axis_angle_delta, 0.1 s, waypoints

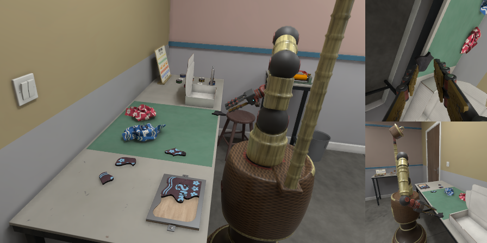R 138 -524 56, 81 -7 -58, 56 39 73, 34. Base. Camera 346 977 653, 5 -90 -43, -100 -8 5

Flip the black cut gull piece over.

position: -1.4 0.2 -3.9; rotation: 0.48 -0.85 -0.22 33.5
base: 0.0 -0.1 0.0
